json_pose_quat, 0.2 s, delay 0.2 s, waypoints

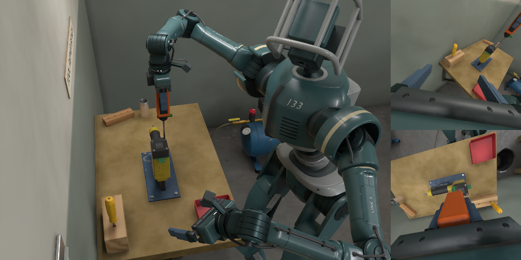R 398 -254 384, 0 -1 -100, 26 97 -1, 42. L 515 188 337, 34 -80 -50, -92 -40 1, 110. Base. Camera 808 826 1147, -35 -71 -61, -89 45 -1
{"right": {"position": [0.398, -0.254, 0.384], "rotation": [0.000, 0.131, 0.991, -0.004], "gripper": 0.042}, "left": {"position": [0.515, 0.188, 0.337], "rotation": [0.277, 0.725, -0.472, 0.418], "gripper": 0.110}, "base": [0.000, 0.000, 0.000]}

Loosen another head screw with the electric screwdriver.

{"right": {"position": [0.399, -0.254, 0.380], "rotation": [-0.001, 0.123, 0.992, -0.001], "gripper": 0.032}, "left": {"position": [0.517, 0.188, 0.337], "rotation": [0.278, 0.726, -0.472, 0.417]}, "base": [0.000, 0.001, 0.000]}
